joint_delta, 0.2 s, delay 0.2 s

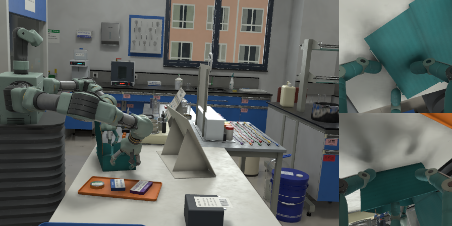R joints 95 51 -115 89 -67 78 30, 464 -217 908, -24 56 -79, -78 37 50, 73, tips 0 -45 147, 39 23 146, -37 21 146. L joints 89 45 -104 116 -120 83 -39, 431 182 862, 0 -12 -99, 6 -99 12, 53, tips 0 34 135, 30 -15 135, -31 -17 136. Torso joints 356. Base. Camera 278 -1675 1389, 25 95 -17, 97 -25 5

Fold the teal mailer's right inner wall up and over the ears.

R496488487501483491520485t500500500i500500500m506485500 L511493509504509507505499i503503500m499512497
